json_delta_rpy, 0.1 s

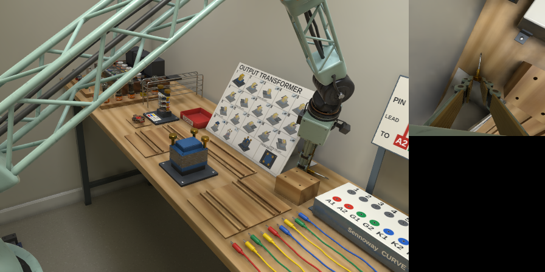R 980 143 34, 21 28 -94, -88 -37 -31, 24. Camera 104 -513 639, 52 73 -45, 83 -56 5

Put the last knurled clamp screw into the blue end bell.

{"arm": {"position": {"x": 0.1, "y": -0.5, "z": 0.4}, "grip": 0.10}}
